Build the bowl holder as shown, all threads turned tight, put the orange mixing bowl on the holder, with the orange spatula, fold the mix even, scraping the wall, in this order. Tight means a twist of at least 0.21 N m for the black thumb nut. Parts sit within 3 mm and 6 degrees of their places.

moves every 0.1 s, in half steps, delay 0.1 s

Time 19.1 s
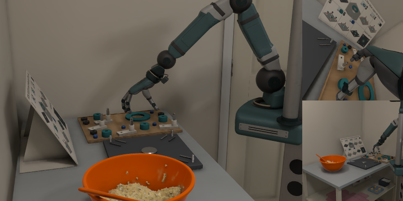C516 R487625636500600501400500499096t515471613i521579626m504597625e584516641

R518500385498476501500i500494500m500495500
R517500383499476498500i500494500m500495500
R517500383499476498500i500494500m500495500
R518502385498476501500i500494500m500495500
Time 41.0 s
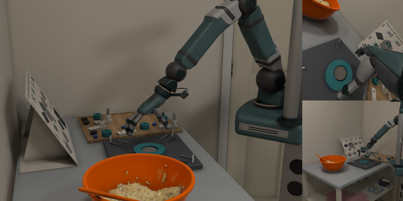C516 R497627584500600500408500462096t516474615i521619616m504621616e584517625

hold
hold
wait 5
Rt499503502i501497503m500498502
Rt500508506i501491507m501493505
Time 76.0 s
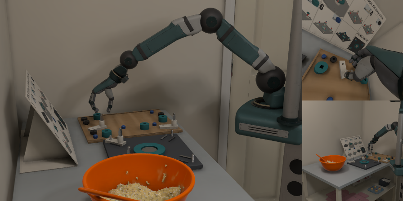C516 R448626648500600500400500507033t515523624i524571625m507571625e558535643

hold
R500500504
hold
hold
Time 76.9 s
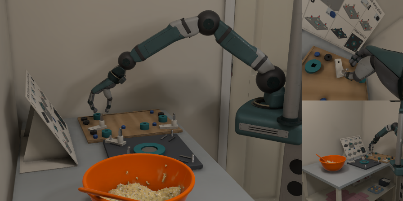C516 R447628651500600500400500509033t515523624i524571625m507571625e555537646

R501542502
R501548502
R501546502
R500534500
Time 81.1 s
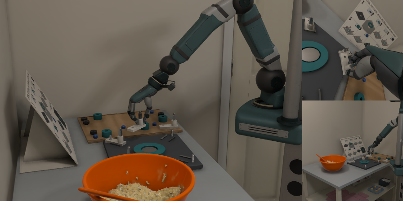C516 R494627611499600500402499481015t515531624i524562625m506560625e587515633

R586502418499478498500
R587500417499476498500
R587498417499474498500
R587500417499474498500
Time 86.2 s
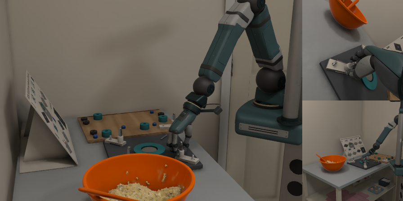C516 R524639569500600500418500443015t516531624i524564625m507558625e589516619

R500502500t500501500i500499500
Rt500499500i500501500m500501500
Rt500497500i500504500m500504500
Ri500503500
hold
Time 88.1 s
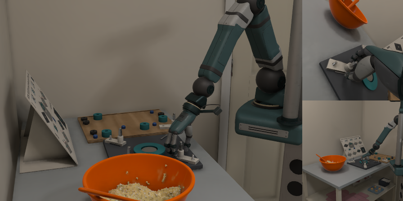C516 R524639568500600500418500443034t515522624i524571625m507571625e589516618

R500452500
R499438503
R500434514500504500500
R501442532501506497500
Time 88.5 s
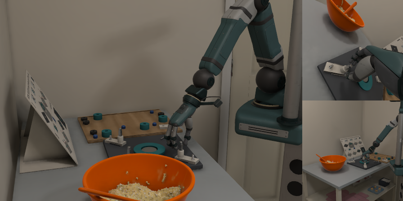C516 R524631568500600500418500443034t515522624i524571625m507571625e595513622

R500462561502512496500
R499482585504518495500
R499494604503524493500
R497498613503526493500
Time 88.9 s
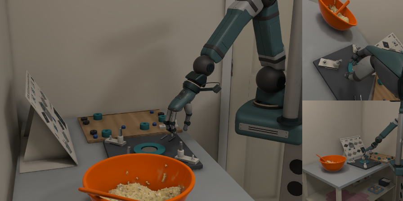C516 R524622580502600501413502450034t515522624i524571625m507571625e603510630

R497500615503526493500
R498502617505528492500
R496502618503530493500
R497500620503530493500
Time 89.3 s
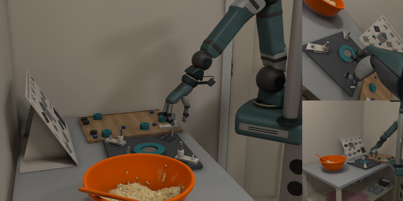C516 R524622602507600502406507468034t515522624i524571625m507571625e609509636

R498502621503532493500
R496502623503532493500
R496500623503532493500
R498500621502532492500
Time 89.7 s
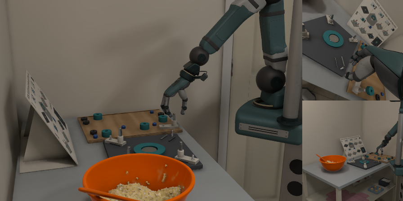C516 R524622625512599500401512490034t515522624i524571625m507571625e612508639

R498504617500532493500
R499512607501530494500
R500524575501518497500
R501534539502508499500
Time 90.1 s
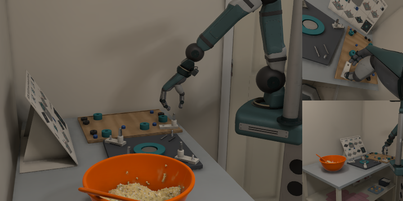C516 R524623646516599497402517512034t515522624i524571625m507571625e610508641

R501526516
hold
hold
R502500503
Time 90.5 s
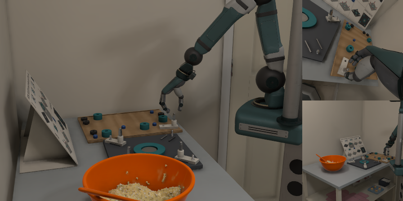C516 R524627651517599497403517516034t515522624i524571625m507571625e606509642

hold
hold
hold
R500508500
R500518500
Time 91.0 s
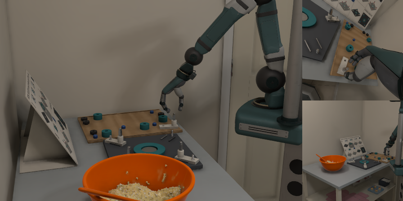C516 R524627651517599497403517516034t515522624i524571625m507571625e606509642

R498532501
R498544501
R499548503
R501544502
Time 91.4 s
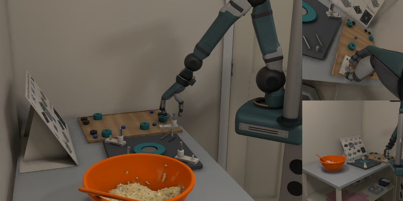C516 R524635651517599497403517516034t515522624i524571625m507571625e600510643

R501532502
R500522500
hold
R500504500
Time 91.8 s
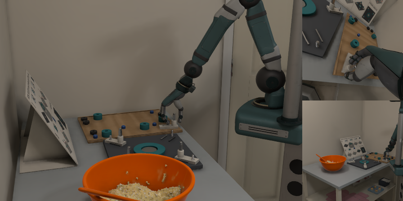C516 R524641652517599497403517516034t515522624i524571625m507571625e594512644

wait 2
Rt500505500i500495500m500495500
hold
Rt500505500i500495500m500495500
Rt500504500i500495500m500494500
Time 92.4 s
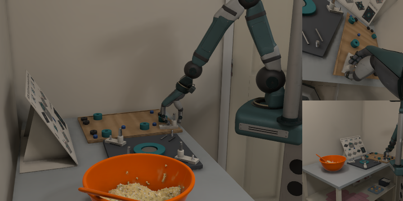C516 R524641652517599497403517516027t515526624i524568625m507568626e593512644

Rt500504500i500495500m500494500
Rt500504500i500495500m500494500
Rt500504500i500495500m500494500
Rt500501500i500499500m500499500
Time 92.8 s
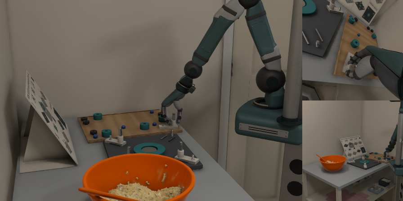C516 R524641652517599497403517516018t515529625i524563626m507562626e593512644

Rt500505498i499498499m500498498
Rt500509497i499497498m499497497
Rm499497498
Ri499496499m500496499
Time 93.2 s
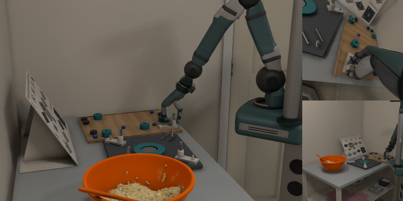C516 R524641652517599497403517516016t515530624i524562625m506560625e593512644

hold
hold
R502490499
R502480499t501505499i500497499m500497499
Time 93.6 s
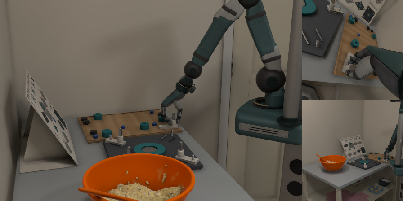C516 R524641652517599497403517516016t515530624i524562625m507560625e593512644

R501460497
R500446493500498500500
R504444481500494500500
R509452466500490500500
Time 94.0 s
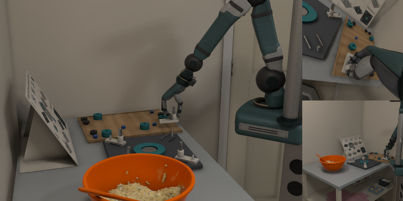C516 R524632651517599498403517515016t516530624i524562625m507560625e600510643

R515468441499484498500
R520484419499476498500
R523494405500472500500t500506499i499496499
R525502404500472500500t500507499
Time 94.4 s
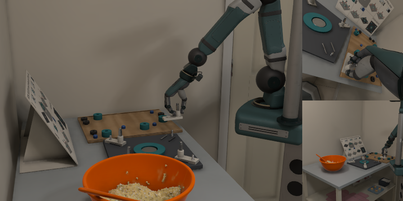C516 R527627638517599500401517501016t516530624i524562625m507560625e610508640

R518514427499480498500t500508498i499495499
R510526456499488498500m499496498
R502522477
hold
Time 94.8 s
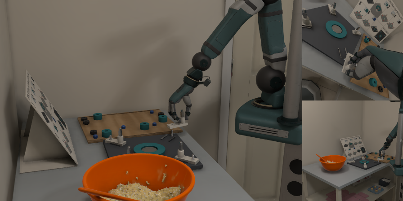C516 R530630626518598503402518489015t515531624i524562626m506560625e610508639

R501500494
hold
hold
hold
hold
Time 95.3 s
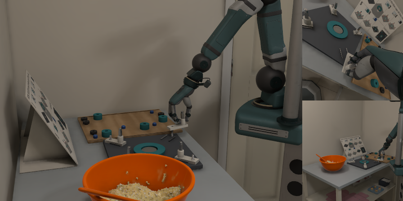C516 R531630625518598502402518489015t515531624i524562626m506560625e609509638

R500508500t501506499i499496499m500498500
R500516500t501505499
R500520500t501504499
R500520500
R502518499t500504499
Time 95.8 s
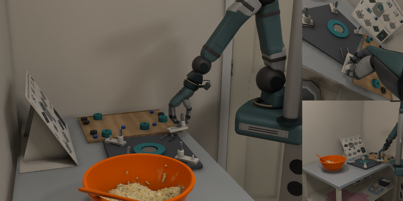C516 R530633625518598502402518488016t516531624i524562626m506560626e606509638

R501516494500498500500i499497499m501499499
R504510483501494502500t500504499
R505504473498492501500
R503500467498490501500t499504499i500497499
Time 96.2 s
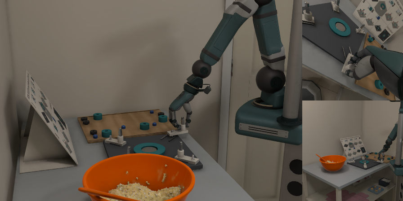C516 R531636624517598503402518487016t516530624i523562626m506560625e603510637

R500498467500490500500
R497498469500492500500t498504499
R497500473500494500500
R498500482500496500500
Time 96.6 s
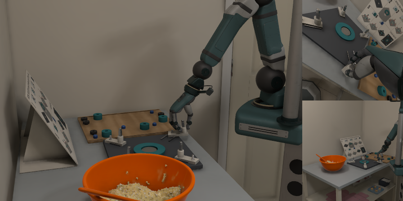C516 R531636618517599504403517480016t516530624i524561625m507561625e602510636

hold
hold
hold
hold
Rt502504499
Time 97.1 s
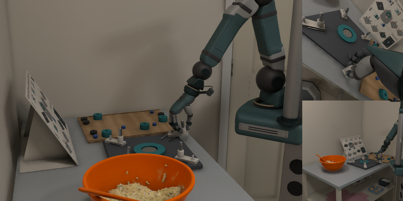C516 R531636616517599504404517479016t514529624i523559625m507562626e602510636

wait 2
R499504498500500500500
R498508497
R496508493500498500500
R494506490
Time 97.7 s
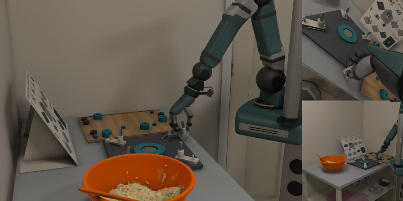C516 R531637615517598504404517478016t515528624i523559625m507561625e601510635

R490504487500496500500m499498499
R487502487t500504499
R490502487500498500500
R490500487500498500500
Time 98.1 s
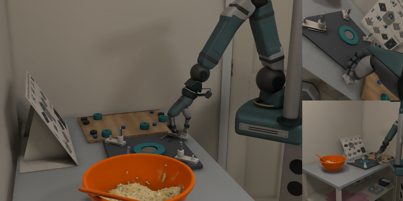C516 R528638613517598504404517476011t516533623i523559625m506559624e598511634

R488498489t499501501i500497501m500497501
R486500490500498500500
R485500491t500502501i500496500m500497501
R483500492t500504500i500494499m500495500
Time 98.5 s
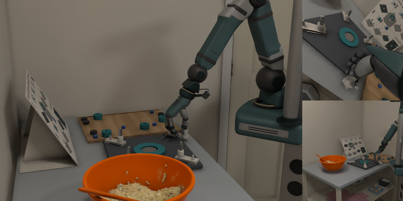C516 R526638611517598504405518475008t515534624i523557626m506556625e596511633

R484500493t500505500i500494500m500495500
R491500496t500505500
Rt500504500
Rt500504500
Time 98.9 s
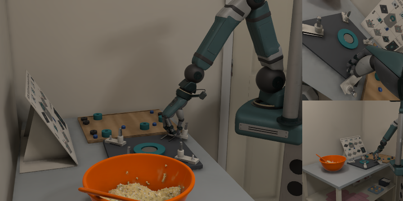C516 R523638610517598504405518475000t515539624i524551626m506551625e594512633

Rt500498500i500507500m500506500
R506500501t500497500i500506500
R511500503t500495500i501510501m500507500
R515500502t500495500i500505500m500505500
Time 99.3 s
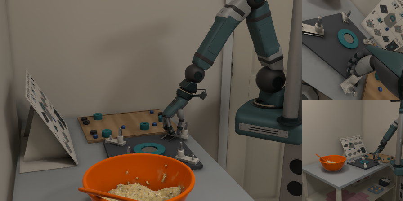C516 R524638610517598504405517475003t515538624i523556626m506556625e594512633

R518500503499498503500t500494500i500506499m500506500
R518500503t500495500
R517500504t500494500i500505500m500505500
R517500504t500495500i500505500m500504500
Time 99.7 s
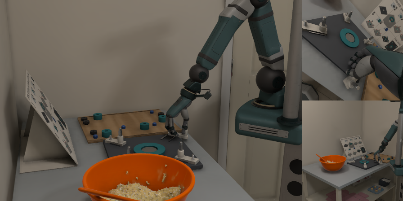C516 R527638610515599504405516474015t515532624i524562625m506562625e597511633

R515500502t500494500i500506500m500506500
R515500502499500503500t500495500i500505500
R517500504t500494500i500506500m500506500
R515500505
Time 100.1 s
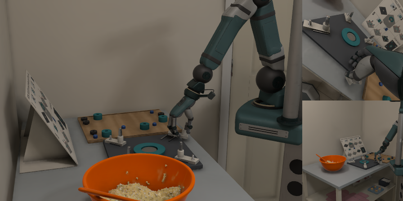C516 R530638611514599504405515474028t515525624i524569625m506568625e599511634

R513500506m500503500
R506500513500504500500t500498500
R501502521500506500500
R497502525500508500500
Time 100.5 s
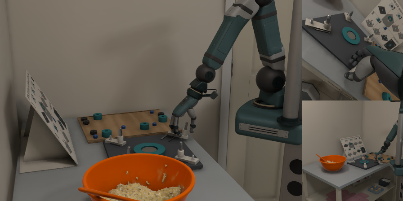C516 R532638614514599503404515476035t515522624i524572625m506572625e601510635

R496502528500508500500
R496502528500508500500
R495502527500508500500t500501500
R496506517t501505500i500499500m500498500
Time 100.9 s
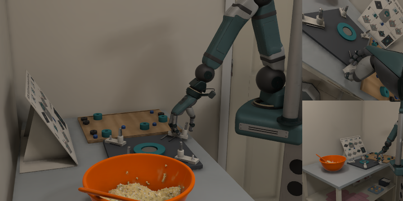C516 R532639618514599503403515481036t515521624i524572625m506572625e601510636

R498508508t500501500m500499500
R500508507t500504500i500498500m499499500
R499506506t500503499m499500500
Rt500504499i500498500m499500500
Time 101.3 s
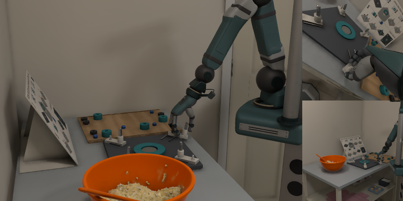C516 R532639619514599503403514482031t515524624i524571625m507568625e600510636

Ri500498500m499500500
Rt500504499i500497499m499499500
Rt501505499i500497499m499499500
Rt501505499
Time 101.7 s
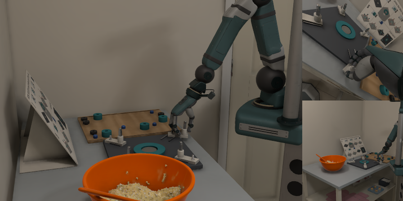C516 R532640619514599503403514482025t515528623i524568625m507566624e600510636

Rt500504499i500498500
Rt500504500m499500500
hold
Ri500499500
Rt500504499i500498500m500499500
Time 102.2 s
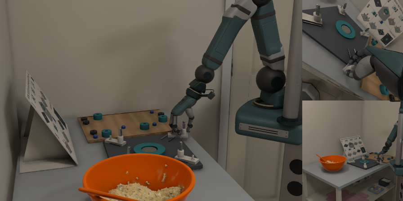C516 R532640620514599503403515482019t516531623i524566625m506564624e600510636

hold
Rt500504499
R497498499i500499500m500499500
R498496501t500503499
Rt500501500
R498496504t500499500i500501500m500501500
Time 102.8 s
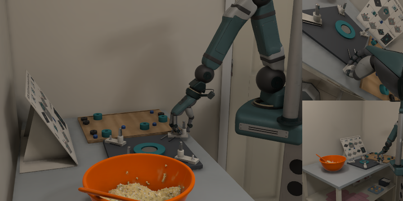C516 R532639620514599503403515482018t516531623i524564625m506564624e600510636

R499496506500502500500
R500496507
hold
hold
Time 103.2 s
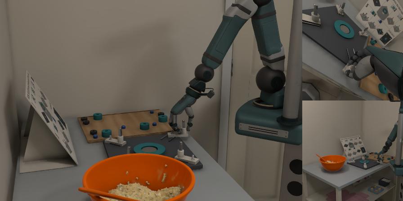C516 R532639621514599502402515483021t516529624i524565625m506565624e601510636

Rt499499501i500502501m500501501
Rt499498501i500498501m500497501
Ri500497501
Ri500495500m500496500
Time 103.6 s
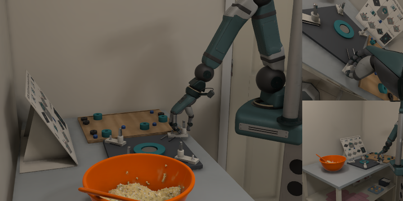C516 R532639621514599503402515483022t515528624i524565626m506564625e601510637

Ri500494500m500495500
Ri500494500
Ri500494500m500501500
Ri500494500
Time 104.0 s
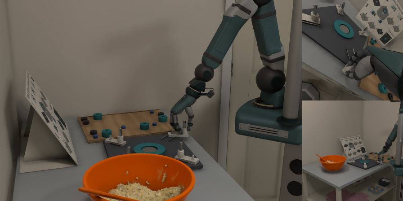C516 R532639621514599503402515483018t515527625i524559626m506561626e601510637

Ri500494500
Rt500504499i500498499m500498499
Rt500508498i499498498m500496499
Rt500506499i499500499
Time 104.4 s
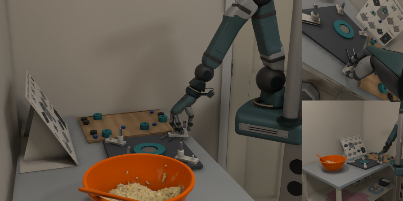C516 R532639621514599503402515483016t515527625i524553626m506562625e601510637

hold
Ri500499499m500496499
Rt500505499i500498499
hold
R501496502t500506499
R503490501
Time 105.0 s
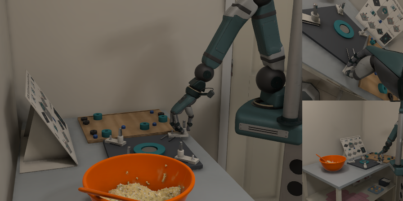C516 R532639621514599503402515483013t515529624i524553625m506561625e601510637

R502486499
R502484499
R501484502
R501484502t500504499m500494498
